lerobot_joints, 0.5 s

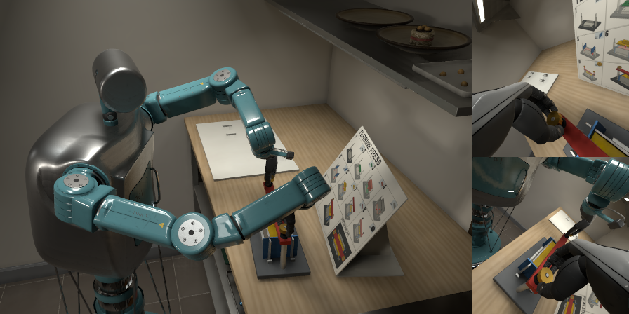R joints 87 16 -50 53 95 -102 -71, 564 -109 162, 0 0 -100, -33 95 0, 28, tips 15 24 124, 24 67 125, 6 66 125. L joints 119 12 -109 86 94 -111 152, 508 135 160, 0 0 -100, -9 -100 0, 25, tips 15 -24 124, 24 -64 125, 6 -64 125. Torso joints 288. Base. Camera 545 -1025 893, -11 86 -50, 99 12 0
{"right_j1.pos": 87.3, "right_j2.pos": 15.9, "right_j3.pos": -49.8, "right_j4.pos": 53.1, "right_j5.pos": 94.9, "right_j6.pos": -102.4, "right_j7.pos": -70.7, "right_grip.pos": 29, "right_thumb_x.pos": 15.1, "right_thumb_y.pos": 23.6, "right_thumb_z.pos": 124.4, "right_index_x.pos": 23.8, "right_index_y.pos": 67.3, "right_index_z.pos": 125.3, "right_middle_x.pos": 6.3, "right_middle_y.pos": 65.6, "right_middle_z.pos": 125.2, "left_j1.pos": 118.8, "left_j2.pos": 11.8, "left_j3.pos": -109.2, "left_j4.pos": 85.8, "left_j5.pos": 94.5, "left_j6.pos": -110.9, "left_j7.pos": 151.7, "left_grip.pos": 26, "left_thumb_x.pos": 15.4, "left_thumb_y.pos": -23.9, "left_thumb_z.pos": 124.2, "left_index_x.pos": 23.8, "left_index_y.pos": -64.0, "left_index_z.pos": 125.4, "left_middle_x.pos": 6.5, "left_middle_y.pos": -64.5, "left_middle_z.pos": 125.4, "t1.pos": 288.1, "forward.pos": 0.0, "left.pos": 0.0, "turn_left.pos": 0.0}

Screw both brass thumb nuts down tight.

{"right_j1.pos": 79.3, "right_j2.pos": 31.9, "right_j3.pos": -52.4, "right_j4.pos": 94.1, "right_j5.pos": 70.8, "right_j6.pos": -80.6, "right_j7.pos": 4.8, "right_grip.pos": 10, "right_thumb_x.pos": 16.5, "right_thumb_y.pos": 39.2, "right_thumb_z.pos": 121.2, "right_index_x.pos": 23.1, "right_index_y.pos": 58.9, "right_index_z.pos": 123.1, "right_middle_x.pos": 6.4, "right_middle_y.pos": 58.7, "right_middle_z.pos": 122.1, "left_j1.pos": 125.7, "left_j2.pos": 29.2, "left_j3.pos": -112.1, "left_j4.pos": 114.2, "left_j5.pos": 72.9, "left_j6.pos": -83.7, "left_j7.pos": 108.1, "left_grip.pos": 10, "left_thumb_x.pos": 16.4, "left_thumb_y.pos": -38.9, "left_thumb_z.pos": 121.2, "left_index_x.pos": 22.8, "left_index_y.pos": -56.0, "left_index_z.pos": 123.4, "left_middle_x.pos": 5.5, "left_middle_y.pos": -56.4, "left_middle_z.pos": 122.4, "t1.pos": 287.3, "forward.pos": 0.0, "left.pos": -0.1, "turn_left.pos": 0.0}
